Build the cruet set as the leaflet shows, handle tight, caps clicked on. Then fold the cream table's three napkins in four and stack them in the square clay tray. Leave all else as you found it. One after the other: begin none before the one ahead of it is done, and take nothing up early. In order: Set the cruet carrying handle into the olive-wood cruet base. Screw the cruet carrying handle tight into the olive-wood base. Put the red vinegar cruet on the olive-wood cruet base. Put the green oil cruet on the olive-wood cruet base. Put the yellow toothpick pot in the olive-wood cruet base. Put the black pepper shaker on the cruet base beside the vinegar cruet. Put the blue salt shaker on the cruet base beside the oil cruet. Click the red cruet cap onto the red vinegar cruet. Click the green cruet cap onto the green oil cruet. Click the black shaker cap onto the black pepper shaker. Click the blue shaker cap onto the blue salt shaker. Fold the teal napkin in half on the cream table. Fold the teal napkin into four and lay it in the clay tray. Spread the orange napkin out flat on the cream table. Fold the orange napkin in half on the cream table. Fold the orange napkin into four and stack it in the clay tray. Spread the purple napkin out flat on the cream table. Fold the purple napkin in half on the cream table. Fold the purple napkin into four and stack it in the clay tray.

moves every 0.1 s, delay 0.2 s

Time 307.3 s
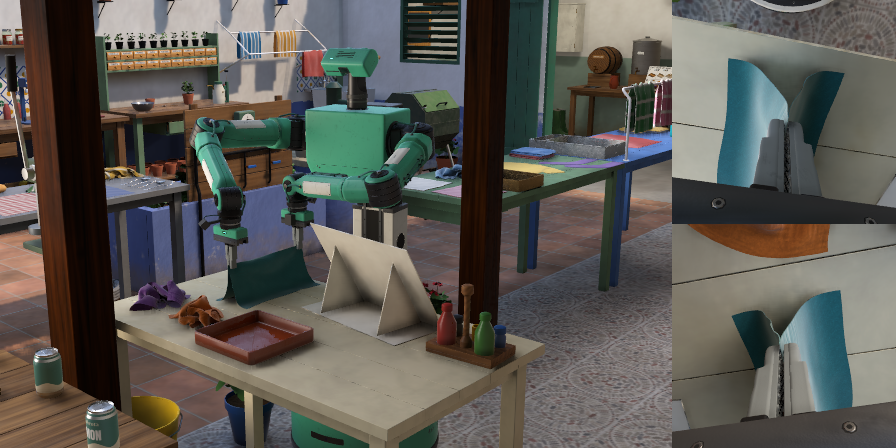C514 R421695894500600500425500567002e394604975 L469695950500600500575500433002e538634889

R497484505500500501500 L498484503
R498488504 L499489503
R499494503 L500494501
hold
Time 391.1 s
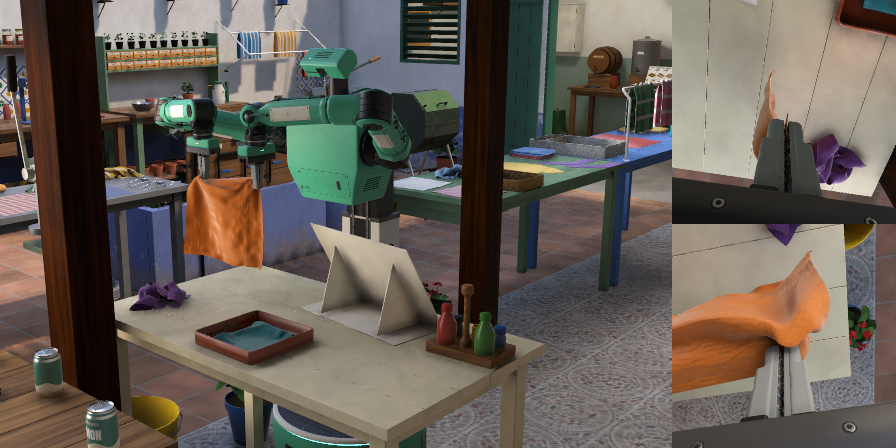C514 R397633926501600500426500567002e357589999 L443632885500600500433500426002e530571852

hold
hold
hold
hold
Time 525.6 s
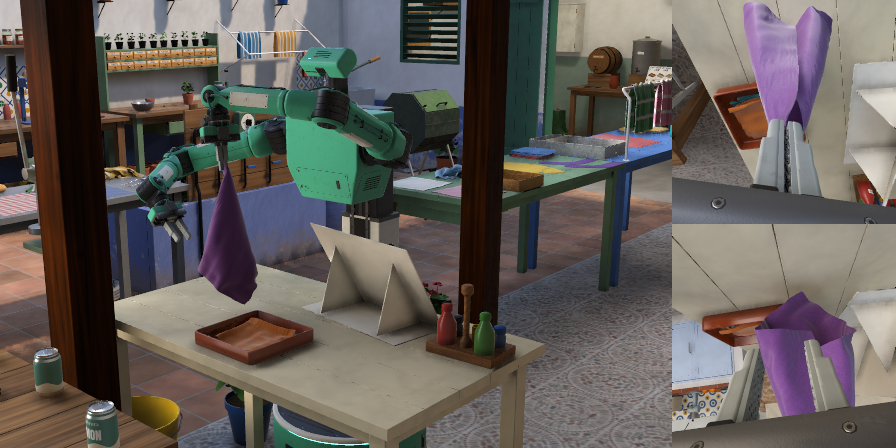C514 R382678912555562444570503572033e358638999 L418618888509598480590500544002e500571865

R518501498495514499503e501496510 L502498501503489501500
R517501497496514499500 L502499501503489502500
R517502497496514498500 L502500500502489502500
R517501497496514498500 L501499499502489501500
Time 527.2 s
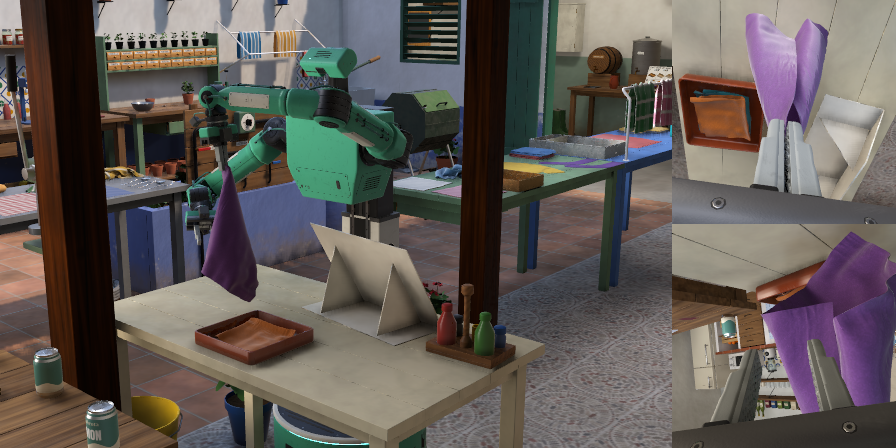C514 R400680909521546414597504526039e378672999 L418619887510599491570500572002e501570865

R516501499496515498500e582555482
R515501498496514498500e575541482
R513501498497512499500e565529484
R511500498497509499500e548519487
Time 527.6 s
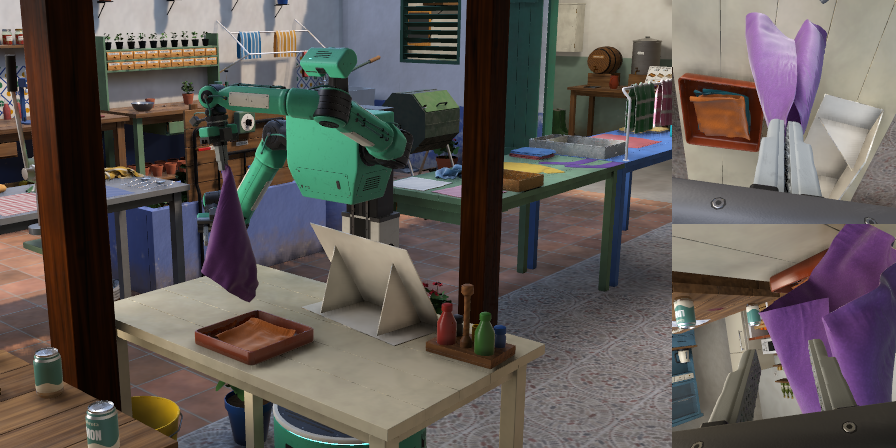C514 R406681908506541409600502508039e409699999 L418618888510599490569500572002e501570865

R508500499498506499500e532511491
Re516505495
hold
hold
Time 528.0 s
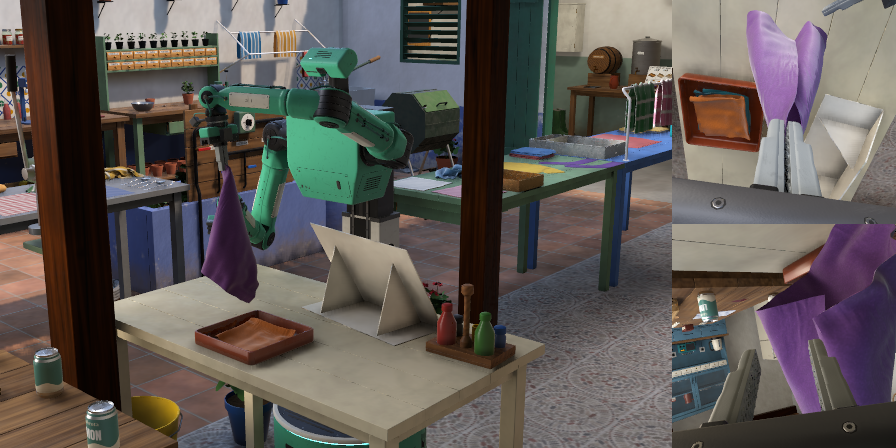C514 R410682908495538407600500494039e430708999 L418619887510599491570500572002e501570865

hold
hold
hold
hold
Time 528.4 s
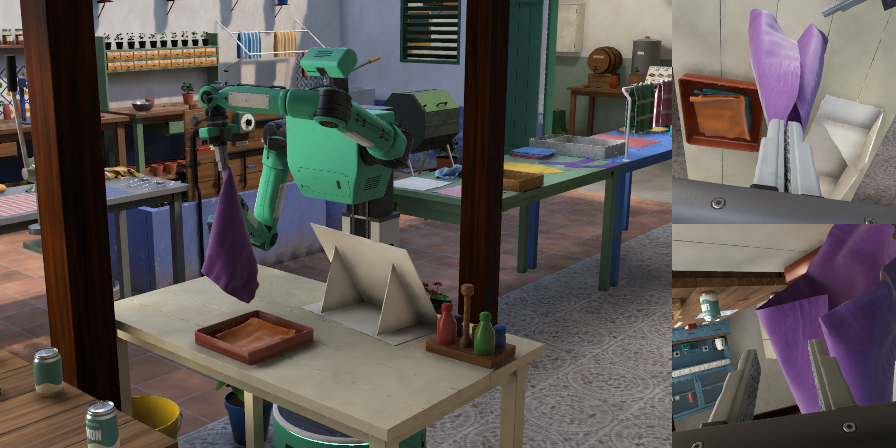C514 R410682908494537407600500493039e432708999 L418618887510599490570500572002e501570865

hold
hold
hold
hold
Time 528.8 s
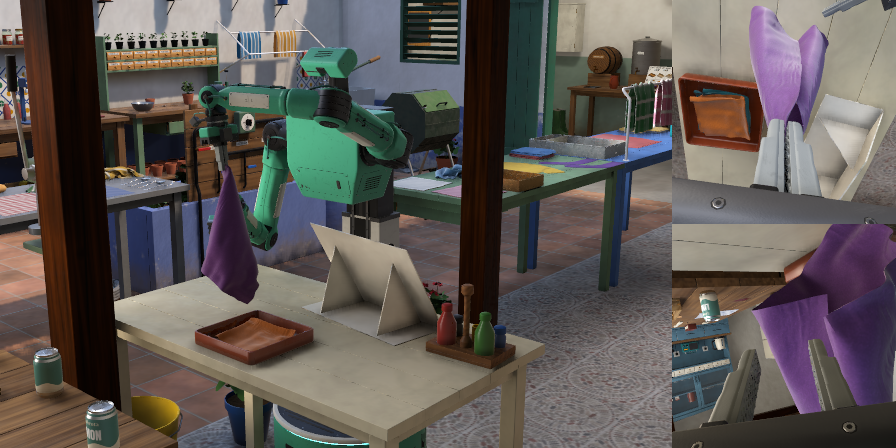C514 R410682908494537407600500493039e432708999 L418618887510599490570500572002e501570865

hold
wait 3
R501498499499500500500e502502496 L500498499500498500500e500496503
R500498497498499500500e505503494 L499497497500496500500e500492505
R498498495498498500500e504502492 L498495494500494501500e499491506
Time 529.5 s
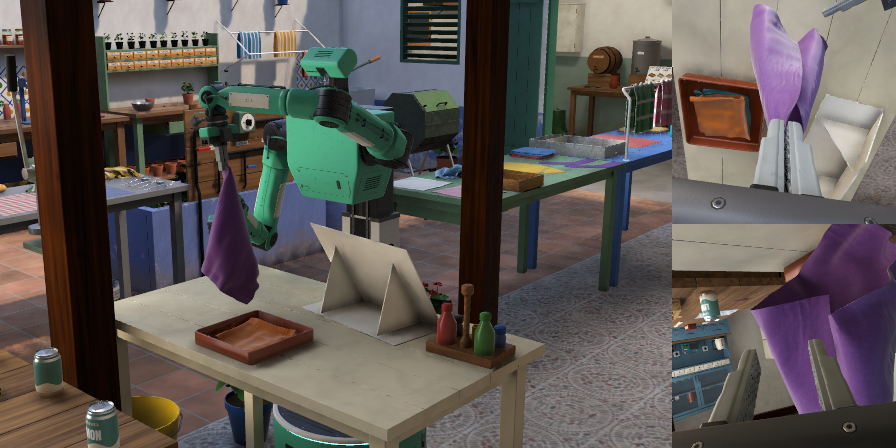C514 R410682908494537407600500493039e431708999 L418618887510599491569500572002e501570865

R496497493497498500500e502501491 L496494492500492501500e498492505
R496497491496497500500e501501491 L495493490500491501500e496495505
R496497491496497500500e500501491 L494493490500490501500e495499504
R497497491496497500500e499501491 L494493490500490501500e495500504
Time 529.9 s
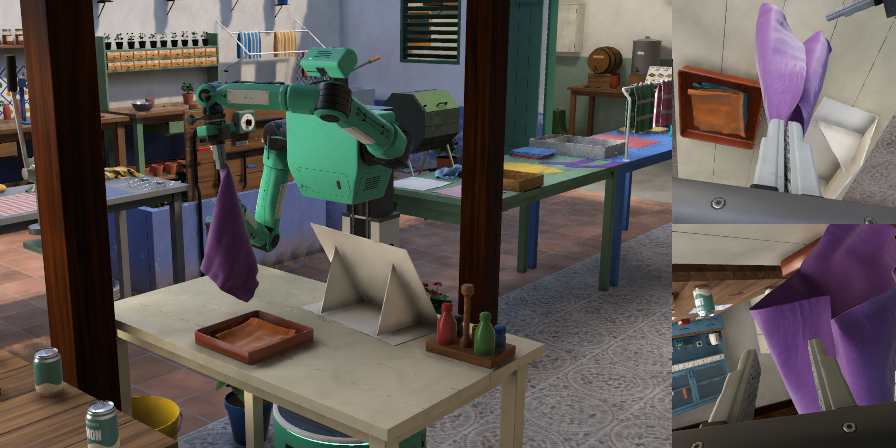C514 R408681905497534406600499496039e433709999 L416617884511599492562500578002e501566867

R497497491496497500500e499501490 L495493490500490500500
R496497492496497500500e500501490 L495493490500491500500
R496497492496497500500e499501490 L495493490500491501500e495495507
R496496491496497500500e499500489 L495493490500490501500e495491509
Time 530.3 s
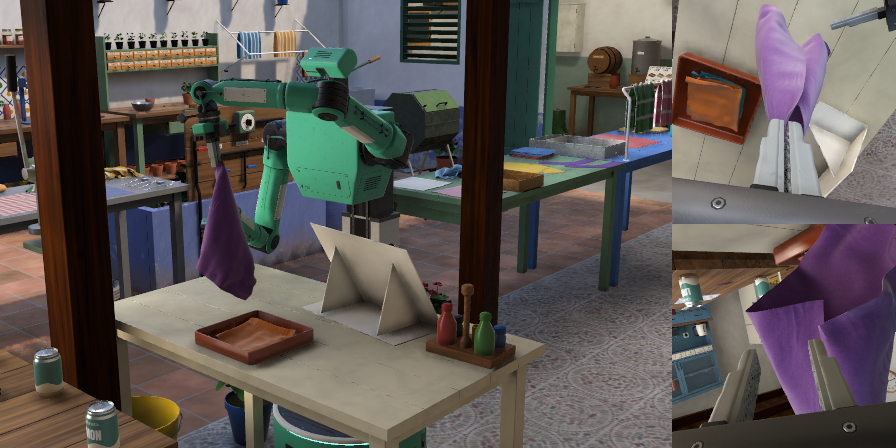C514 R406681901501528404600499501039e434709999 L413614880511599494550500586002e500566869

R496496491496497500500e498500489 L495492490500490501500e494493509
R496496492496497500500e495499492 L495492490500490501500
R496498492496497500500 L495493489500491501500
R496497491496497501500 L494493490500491500500
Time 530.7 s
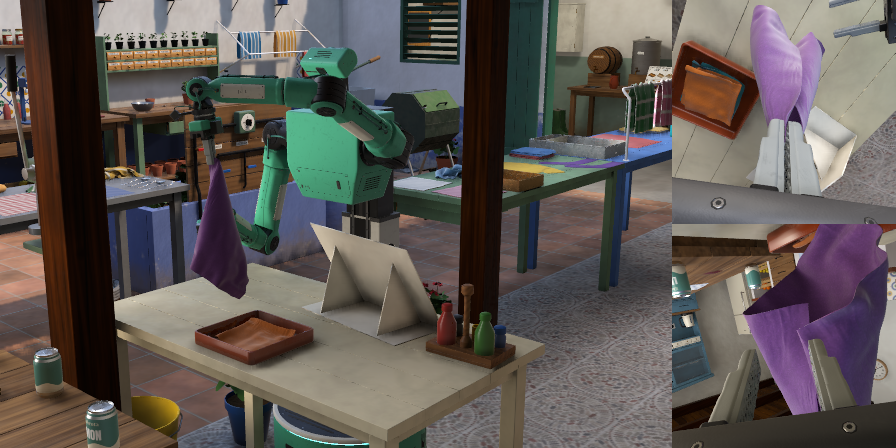C514 R404679897506523403600499505039e433709999 L411611875511599496538500593002e498563872

R496497491496497500497 L494493490500490500500
R496497492496497500500 L495493490499490500500e491498509
R497497492496496500500 L495493490499490501500e492495511
R497497492496496500500 L495492491500491501500e491497510
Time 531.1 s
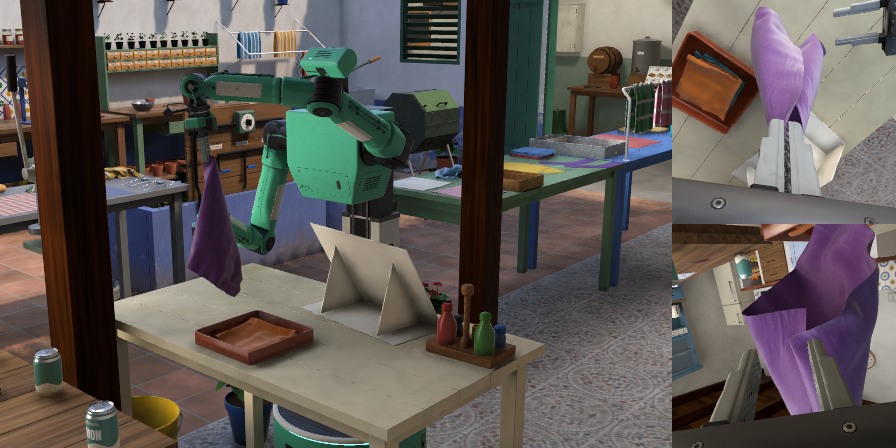C514 R402679893510517402600499510036e430709999 L408609871511599498524499597002e495563874

R496496492496497500500 L495492490500491501500
R496497492496498500500 L495494490500491501500
R497497493497498500500 L496495491500492500500
R498497495498498500500 L498495494500494500500
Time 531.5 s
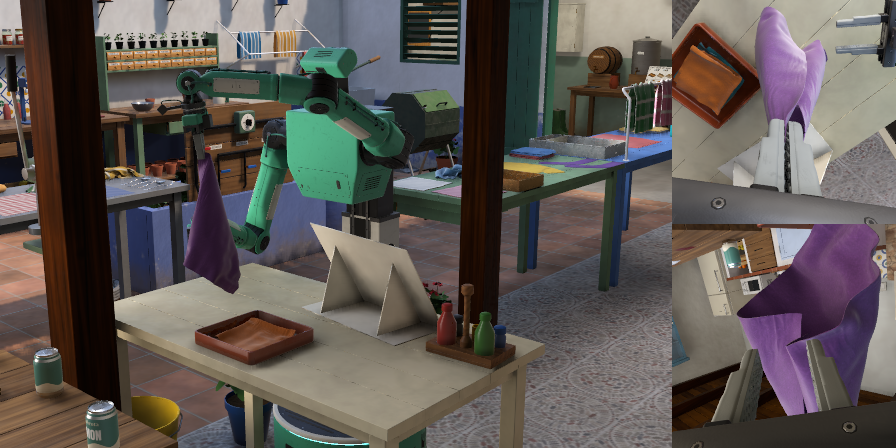C514 R400678890515512402599500515036e425707999 L405606866511599499511500599002e492561877

R499497497498498500500 L499496497499496500500
R501499499
L502498500500499501500
L502499500
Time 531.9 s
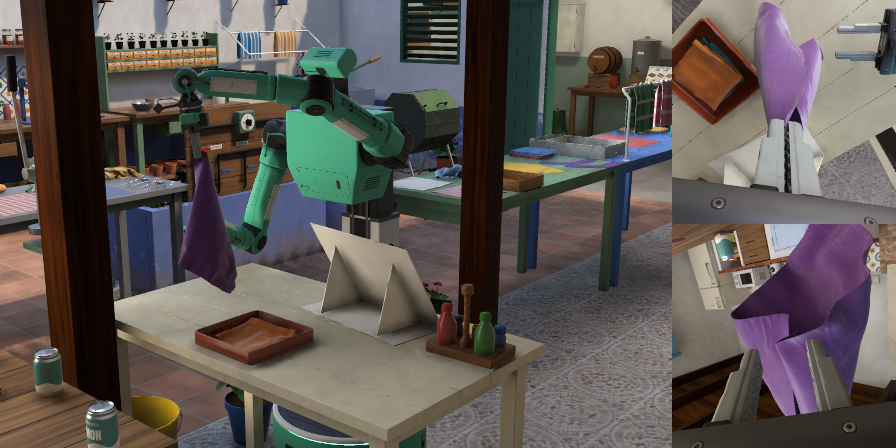C514 R399677888517509402598500518036e423706999 L403605864511599500503500600002e490563879

hold
R501499500
hold
hold
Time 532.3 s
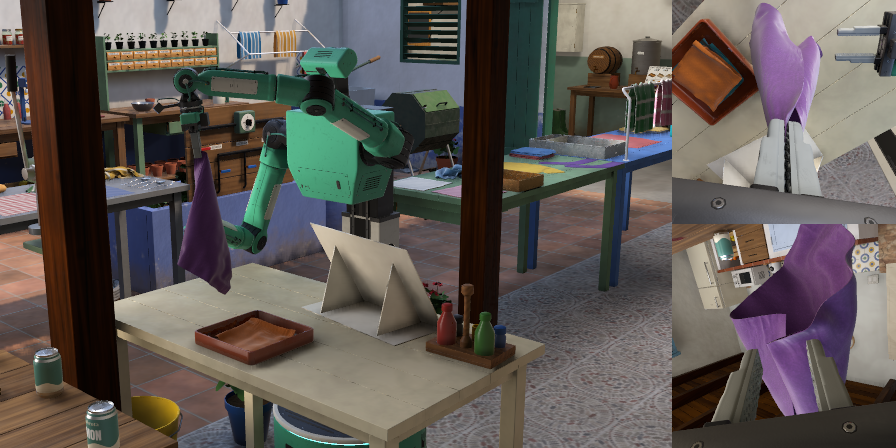C514 R399677887517508402598500518036e423706999 L404605864510600500503500600002e490563878

hold
hold
hold
hold
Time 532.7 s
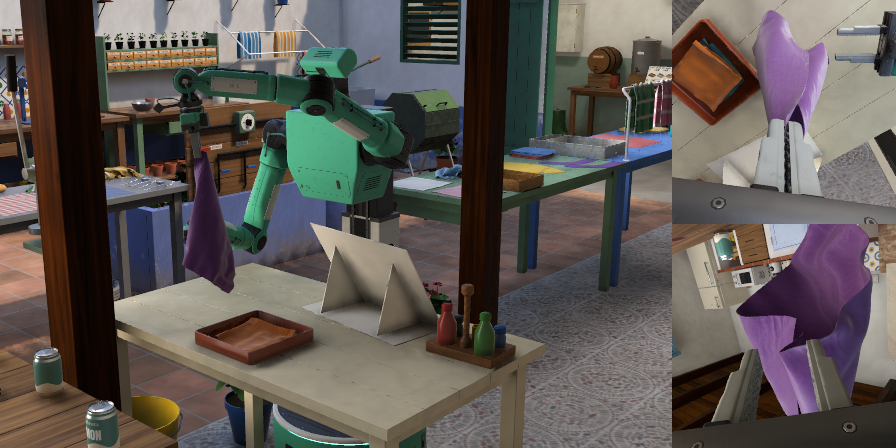C514 R399677888517508402598500518036e423706999 L403605864510600500503500600002e490563878

hold
hold
hold
hold
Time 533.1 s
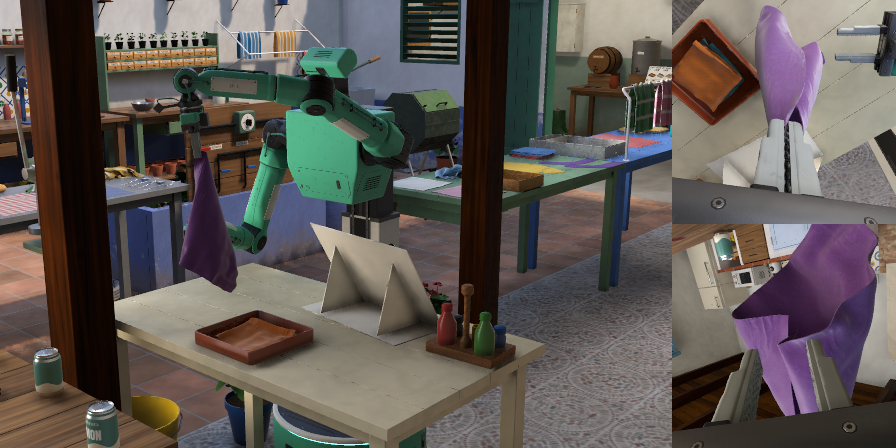C514 R399677887517508402598500518036e423706999 L403605864510600500503500600002e490563878

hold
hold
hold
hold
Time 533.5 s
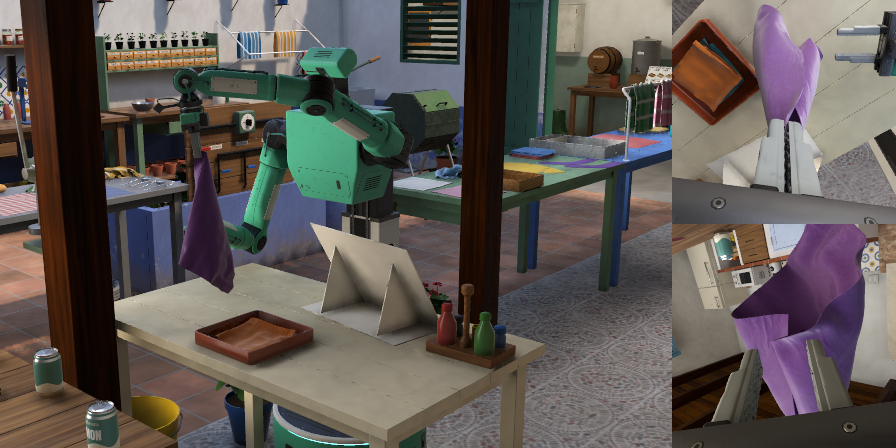C514 R399677887517508402598500518036e423706999 L403605864510600500503500600002e490563878

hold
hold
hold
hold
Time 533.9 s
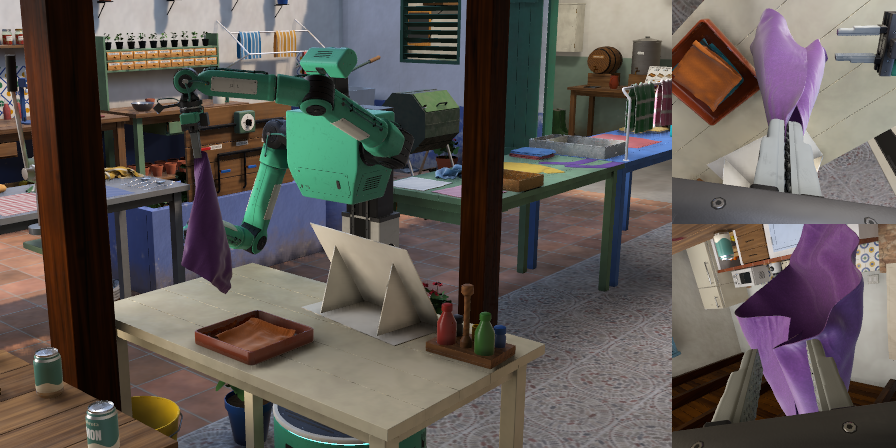C514 R399677887517508402598500518036e423706999 L403605864510600500503500600002e490563878

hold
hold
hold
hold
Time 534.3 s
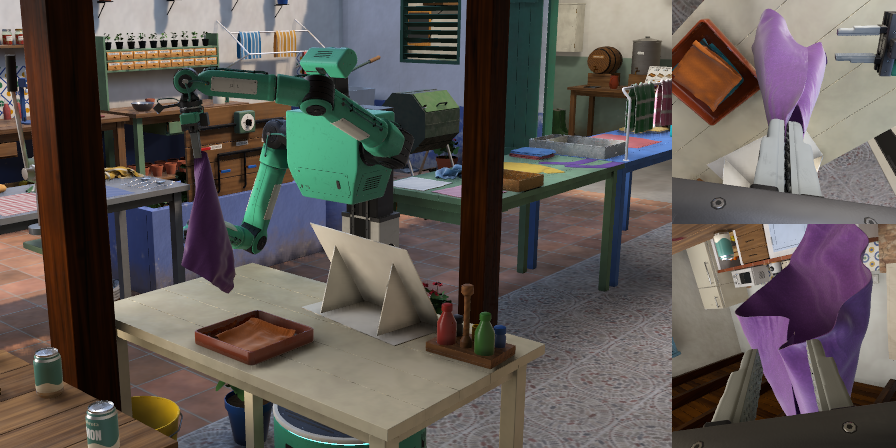C514 R399677887517508402598500518036e423706999 L403605864510600500503500600002e490563878

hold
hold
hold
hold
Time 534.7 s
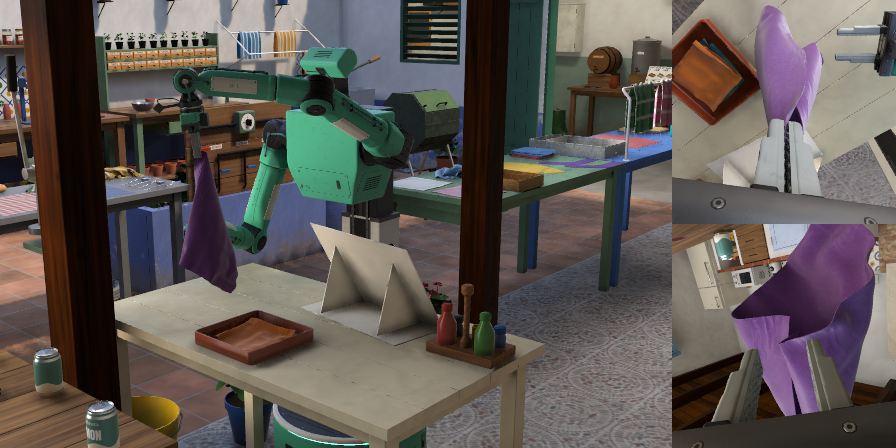C514 R399677887517508402598500518036e423706999 L403605864510600500503500600002e490563878

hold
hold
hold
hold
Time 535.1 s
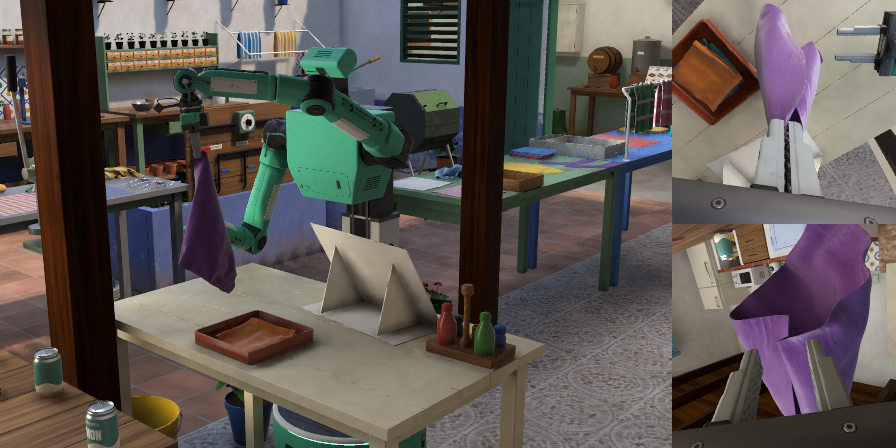C514 R399677887517508402598500518036e423706999 L403605864510600500503500600002e490563878

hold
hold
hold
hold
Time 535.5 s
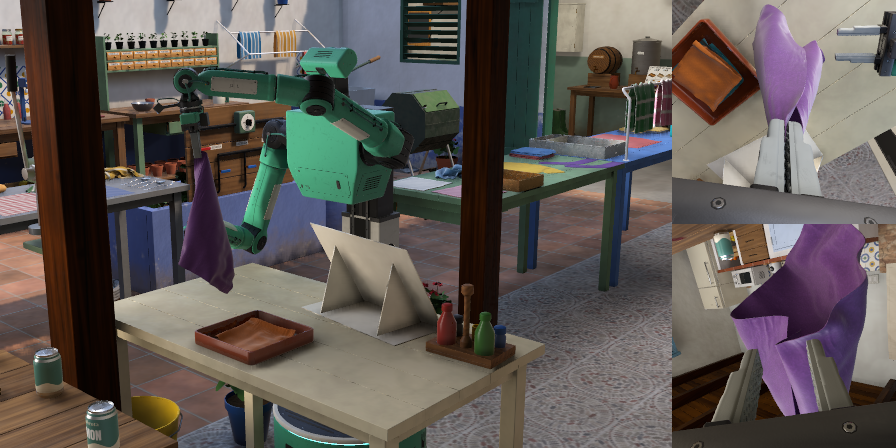C514 R399677887517508402598500518036e423706999 L403605864510600500503500600002e490563878

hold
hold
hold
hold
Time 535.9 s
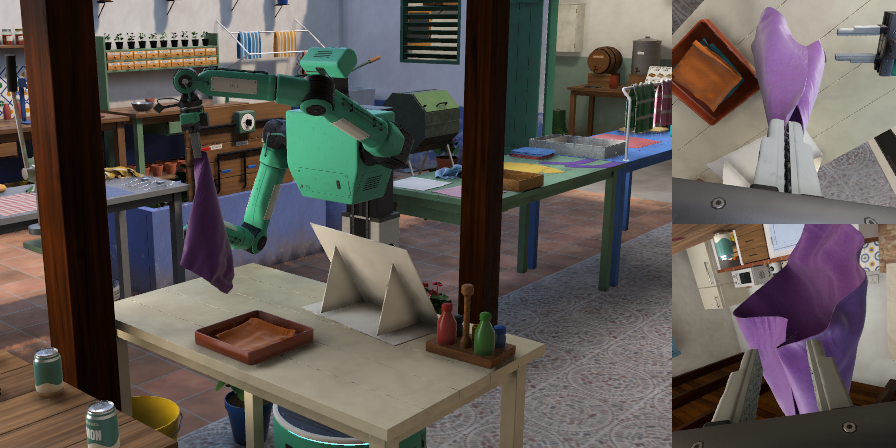C514 R399677887517508402598500518036e423706999 L403605864510600500503500600002e490563878

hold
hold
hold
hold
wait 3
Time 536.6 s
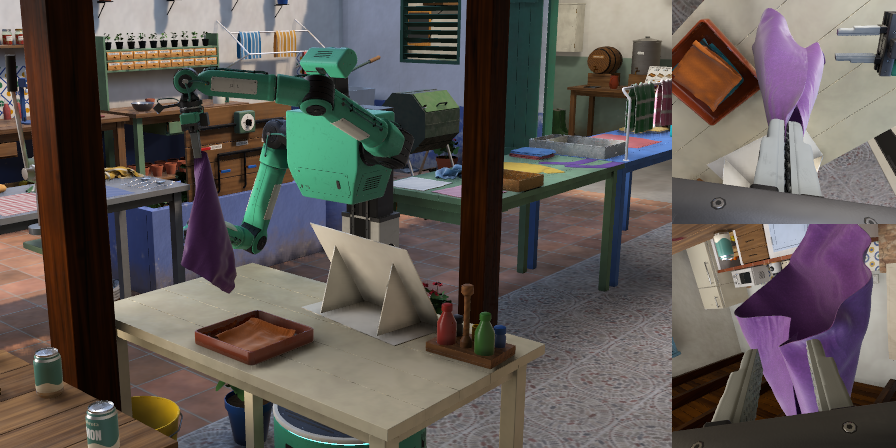C514 R399677887517508402598500518036e423706999 L403605864510600500503500600002e490563878

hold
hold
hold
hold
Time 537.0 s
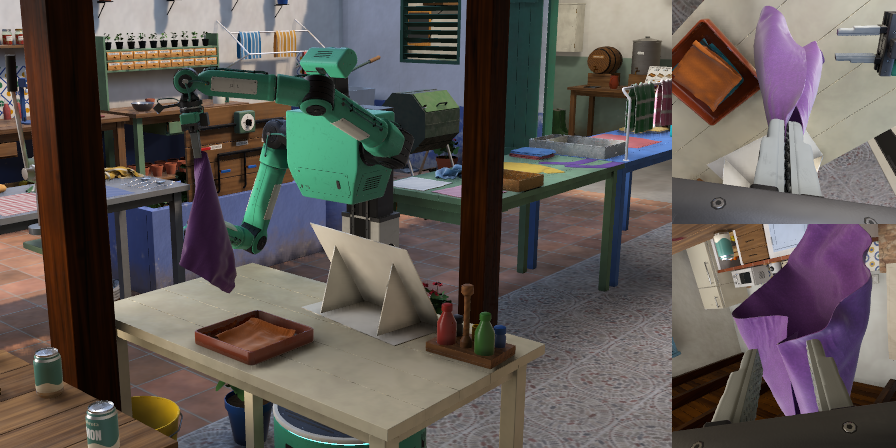C514 R399677887517508402598500518036e423706999 L403605864510600500503500600002e490563878

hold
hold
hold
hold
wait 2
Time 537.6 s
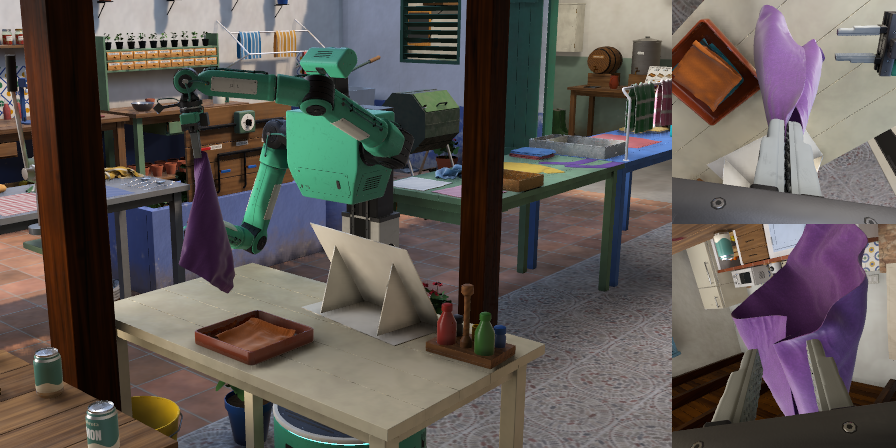C514 R399677887517508402598500518036e423706999 L403605864510600500503500600002e490563878

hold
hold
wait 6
Re485496505
Re470489513
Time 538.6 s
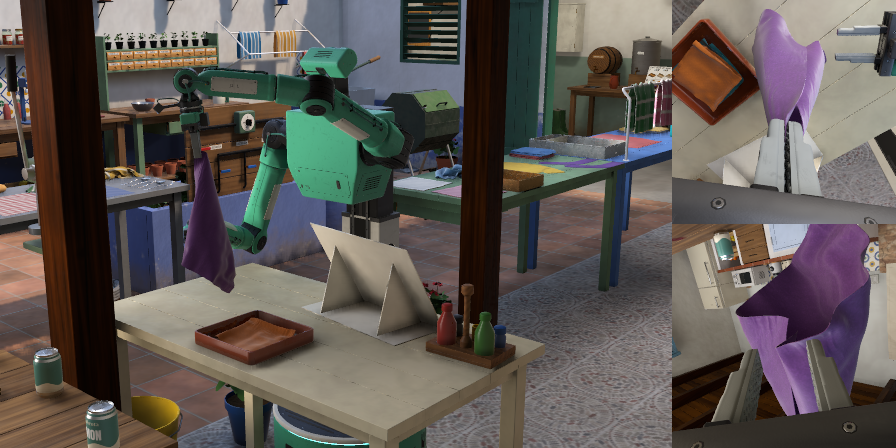C514 R399677887517508402598500518036e423706999 L403605864510600500503500600002e490563878

Re461484517
Re460480516
Re461479514
Re462478511
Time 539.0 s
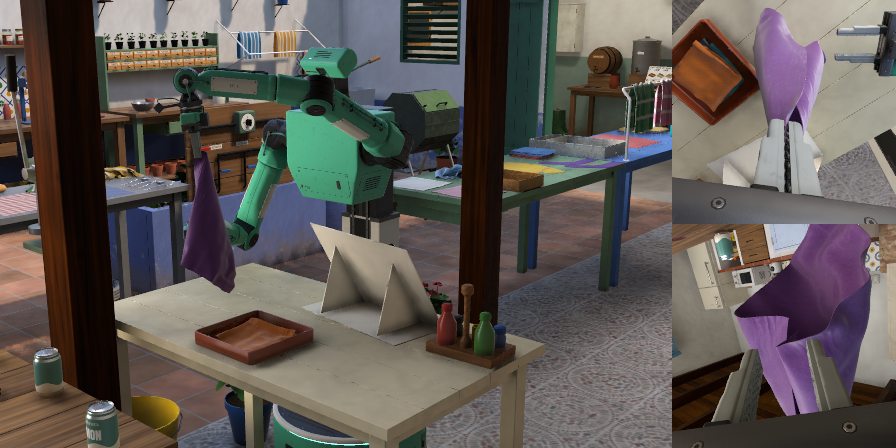C514 R399677887517508402598500517036e413703999 L403605864510600500503500600002e490563878

Re466478509
Re477484505
hold
hold
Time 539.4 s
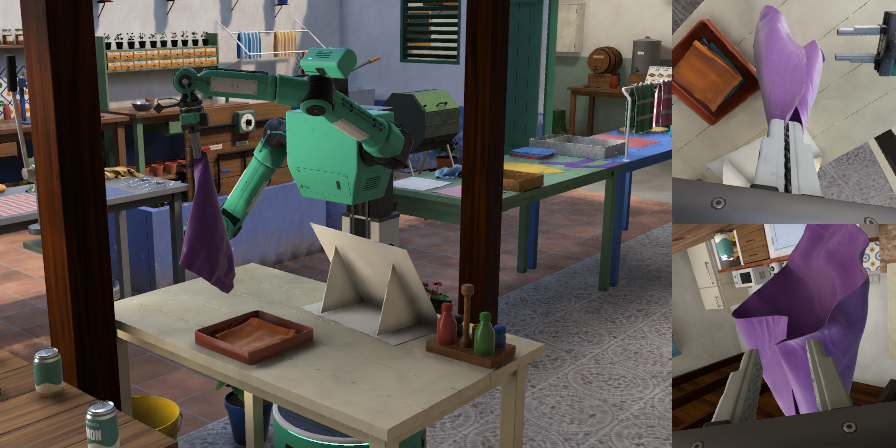C514 R399677887517508402598500517036e398694999 L403605864510600500503500600002e490563878

R502499500
hold
L502499500
hold
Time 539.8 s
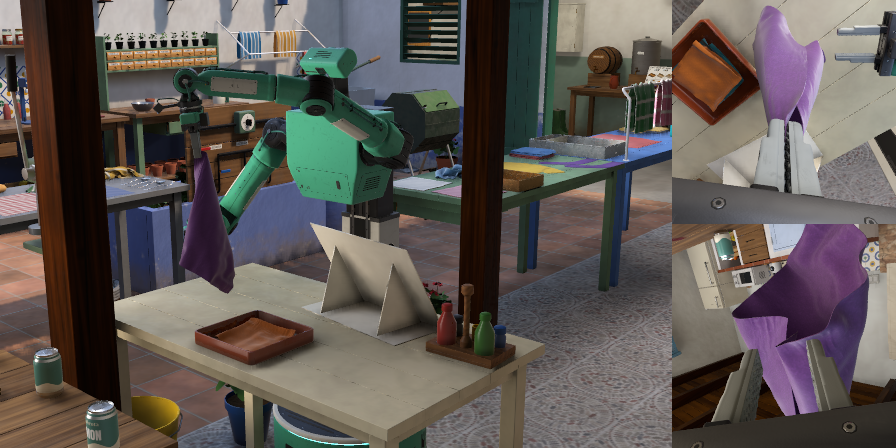C514 R399677888517508402598500518036e396692999 L403605864510600500503500600002e490563878

hold
R501499497
R501499493
R502498489
R502499486501500500500
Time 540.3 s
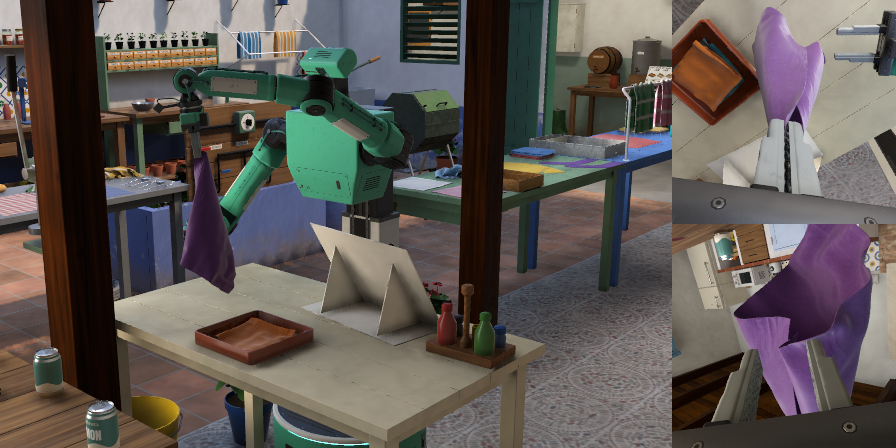C514 R399677887518508402598500518036e396692999 L403605864510600500503500600002e490563878

R502499484
R501498484e499500482
R501498488e498499486
R501499492e499500490
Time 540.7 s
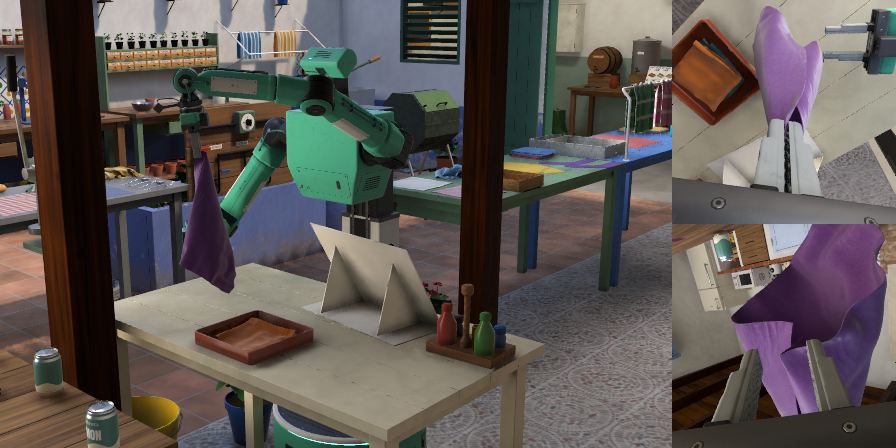C514 R399677881518509402598500518036e397694999 L403605864510600500503500600002e490563878

R501499496e500500494
Re500500497
hold
hold
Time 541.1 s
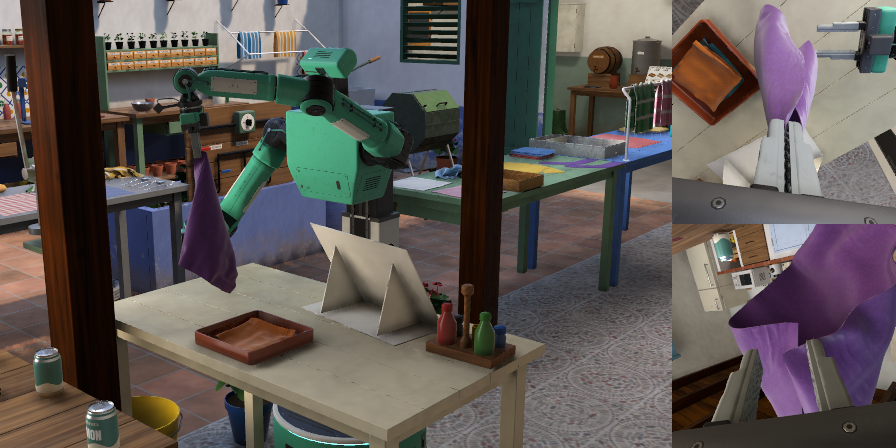C514 R399677877518509402598500518036e396694999 L403605864510600500503500600002e490563878

hold
hold
hold
hold
hold
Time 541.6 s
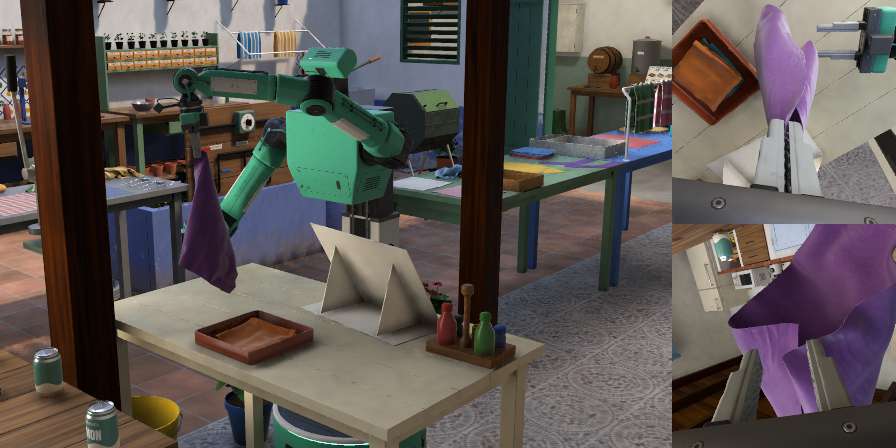C514 R399677877518509402598500518036e397694999 L403605864510600500503500600002e490563878

hold
R502499500
R503500498
R505502496
R506503493
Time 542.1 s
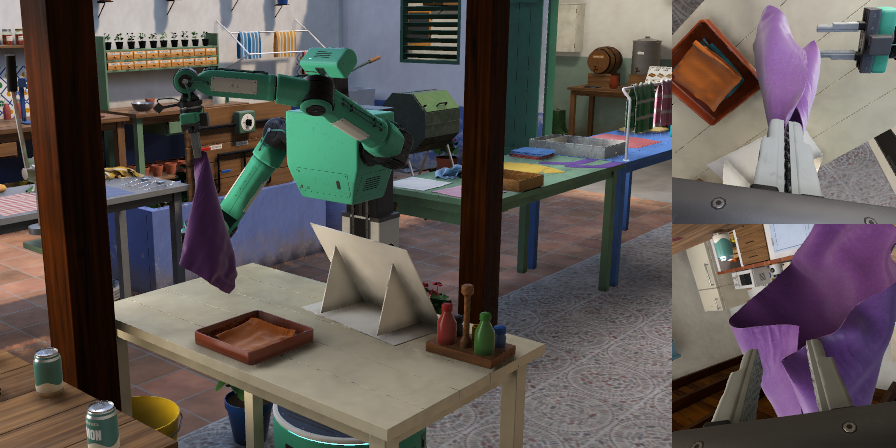C514 R399677877518509402598500518036e397694999 L403605864510600500503500600002e490563878

R507504490
R506503487500501501500e503501485
R505501485
R504500485
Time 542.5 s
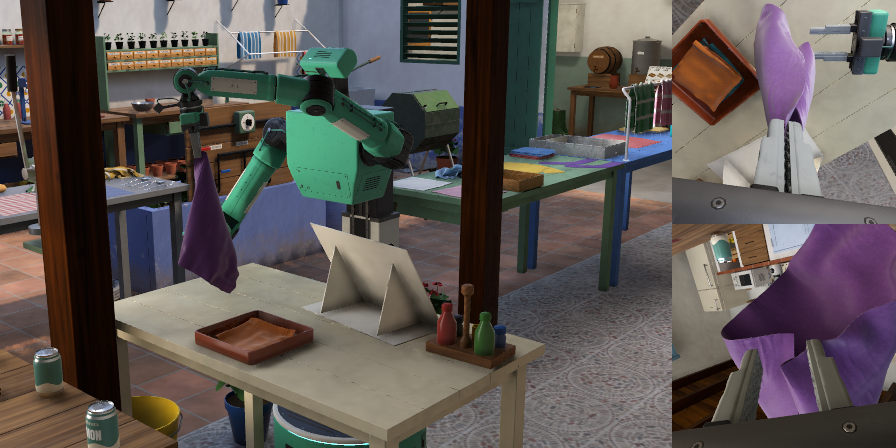C514 R401679874517509402598500518036e398695999 L403605864510600500503500600002e490563878

R503500487
R503500491
R502499495
R502499498
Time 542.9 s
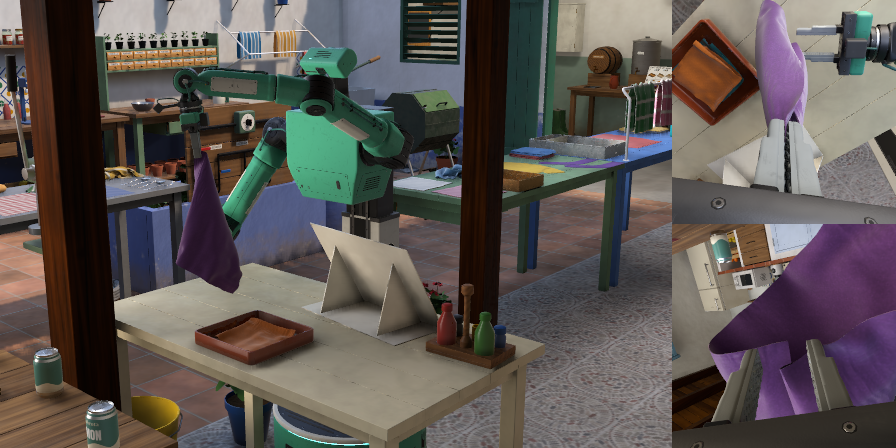C514 R402679868517509402599500517036e400695999 L403605864510600500503500600002e490563878

hold
hold
R501498500
hold
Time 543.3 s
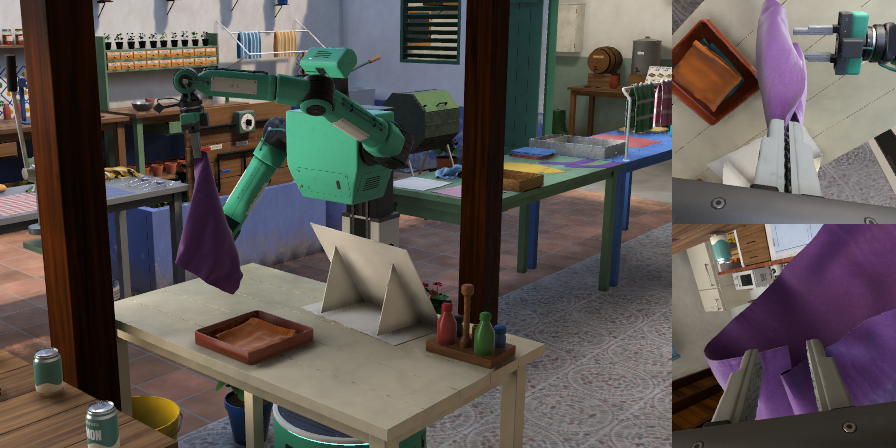C514 R402680867517509402599501517036e400695999 L403605864510600500503500600002e490563878

hold
hold
hold
hold
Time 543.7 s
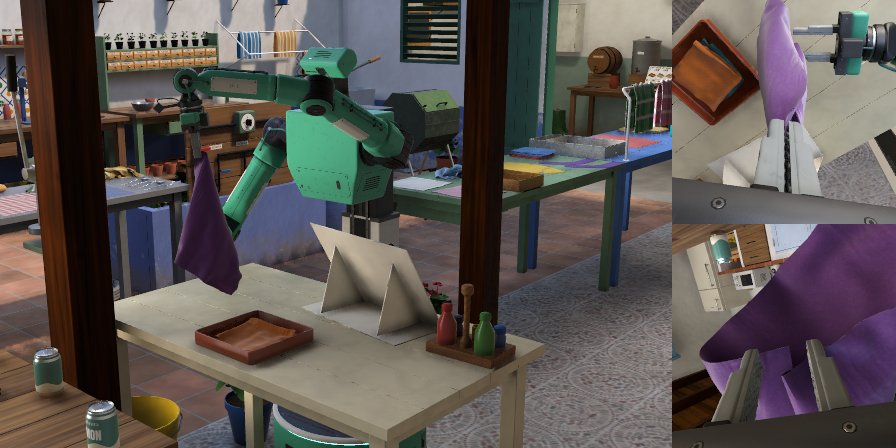C514 R402679867517509402599500517036e400695999 L403605864510600500503500600002e490563878

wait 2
R502500500
R502502501
R502505501500499499500
R502506501
R502505501
